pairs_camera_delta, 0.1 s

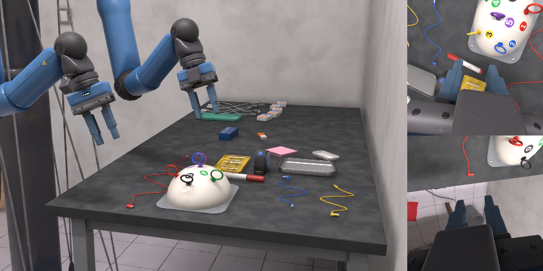R -226 4 1137, 37 93 5, 93 -36 -9, 30. L 10 -62 1278, 27 96 -8, -93 28 23, 38. Base. Camera 442, 0 -97 -24

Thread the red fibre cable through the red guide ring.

R: position x=-1 y=+17 z=+4 | L: position x=+0 y=+17 z=+4 | base forward=+0 left=+0 turn_left=+0.0
